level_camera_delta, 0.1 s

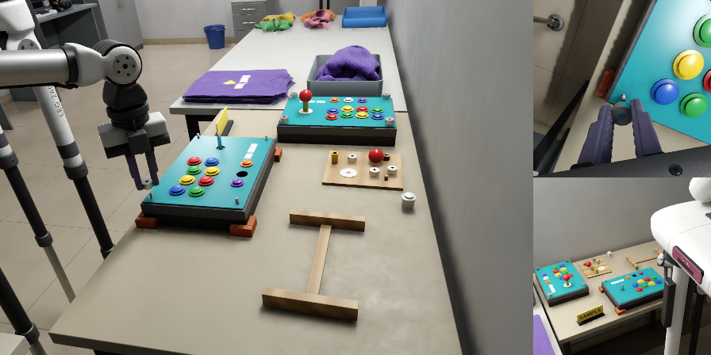R -255 384 638, 0 100 -1, 90 1 45, 19. Base. Camera 480, -4 52 85, 100 7 0

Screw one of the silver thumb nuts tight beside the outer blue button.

R501505501500500500481 B500500500
